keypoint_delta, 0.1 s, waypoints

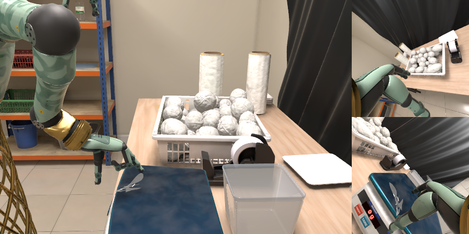R -122 349 642, 21 98 5, 96 -21 21, 58, tips 19 -8 104, 13 89 104, 5 37 64. L -257 16 932, 0 100 0, -68 0 -73, 81, tips 13 10 103, 18 -89 104, 3 -89 105. Camera 502, 0 32 95, 100 -1 0

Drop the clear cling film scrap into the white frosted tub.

R499500500496501498505499500t494501499i499498501m500500500 L500500500500501500500500500
